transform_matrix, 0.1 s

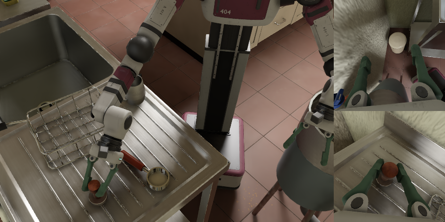R 729 -382 67, 81 -23 -54, -27 -96 0, 29. L 534 224 78, 62 -28 -73, -39 -92 2, 100. Camera 1110 -124 896, -64 -8 -76, -13 99 0
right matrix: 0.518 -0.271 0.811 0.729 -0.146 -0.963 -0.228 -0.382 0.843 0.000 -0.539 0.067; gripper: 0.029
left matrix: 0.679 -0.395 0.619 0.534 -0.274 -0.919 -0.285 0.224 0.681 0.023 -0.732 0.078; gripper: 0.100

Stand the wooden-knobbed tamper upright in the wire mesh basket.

right matrix: 0.518 -0.271 0.812 0.729 -0.146 -0.963 -0.228 -0.382 0.843 -0.001 -0.538 0.072; gripper: 0.000
left matrix: 0.678 -0.395 0.620 0.534 -0.274 -0.919 -0.285 0.225 0.682 0.023 -0.731 0.078
